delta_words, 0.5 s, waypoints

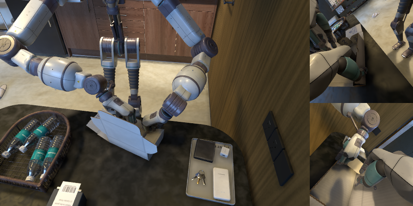R -126 789 643, 11 96 -27, 87 -23 -44, 4, tips 21 40 153, 24 75 155, 9 54 92. L -3 881 687, 11 99 -2, 99 -12 -11, 0, tips 38 -58 148, 25 -71 151, 9 -56 78. Base. Camera 910, 0 70 72, 100 0 0

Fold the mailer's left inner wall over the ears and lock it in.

R right 55 down 33 near 28 tipaway 7 cw 3 tipright 9 open 1t501500500i500500499m500500500 L right 2 down 13 away 2 tipaway 1 cw 1 tipright 1t489483492i504522491m500500500 B500500499
